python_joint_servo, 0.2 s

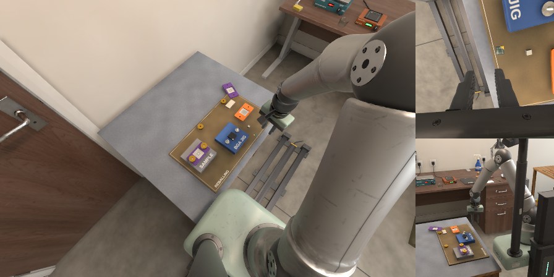R joints -35 28 -5 120 4 33 37, 413 224 92, 0 0 -100, 17 99 0, 26. Torso joints 491. Base. Camera -19 189 722, 35 28 -90, 63 -78 0
arm.servo_j([-0.612, 0.488, -0.083, 2.091, 0.068, 0.568, 0.653])
arm.gripper.move(0.026)
torso.move(0.491)
base.move(0.000, 0.000, 0.000)

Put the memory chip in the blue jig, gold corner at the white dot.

arm.servo_j([-0.659, 0.557, -0.078, 2.063, 0.078, 0.528, 0.706])
